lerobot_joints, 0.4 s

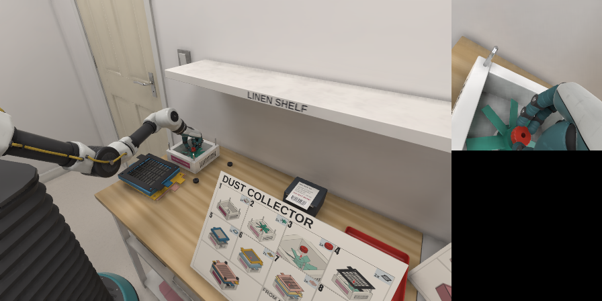R joints 38 12 58 -11 -64 36, 622 -401 64, 0 1 -100, 79 -62 0, 17, tips 16 32 123, 24 64 125, 6 64 124, -9 40 60, -21 40 54. Torso joints 370. Base. Camera -220 -768 647, 81 20 -55, 23 -97 -1
{"j1.pos": 38.3, "j2.pos": 12.1, "j3.pos": 58.0, "j4.pos": -10.7, "j5.pos": -64.2, "j6.pos": 35.5, "grip.pos": 18, "thumb_x.pos": 15.5, "thumb_y.pos": 32.4, "thumb_z.pos": 123.4, "index_x.pos": 24.2, "index_y.pos": 64.4, "index_z.pos": 125.4, "middle_x.pos": 5.6, "middle_y.pos": 64.3, "middle_z.pos": 124.3, "ring_x.pos": -9.4, "ring_y.pos": 40.0, "ring_z.pos": 59.9, "little_x.pos": -20.7, "little_y.pos": 39.9, "little_z.pos": 54.4, "t1.pos": 370.3, "forward.pos": 0.0, "left.pos": 0.0, "turn_left.pos": 0.0}

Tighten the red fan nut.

{"j1.pos": 49.5, "j2.pos": 6.8, "j3.pos": 36.1, "j4.pos": -31.6, "j5.pos": -72.3, "j6.pos": 75.2, "grip.pos": 2, "thumb_x.pos": 16.5, "thumb_y.pos": 40.2, "thumb_z.pos": 121.5, "index_x.pos": 23.1, "index_y.pos": 59.0, "index_z.pos": 124.2, "middle_x.pos": 5.6, "middle_y.pos": 60.1, "middle_z.pos": 123.3, "ring_x.pos": -10.4, "ring_y.pos": 40.0, "ring_z.pos": 58.4, "little_x.pos": -20.6, "little_y.pos": 39.7, "little_z.pos": 53.2, "t1.pos": 370.3, "forward.pos": 0.0, "left.pos": 0.1, "turn_left.pos": 0.0}
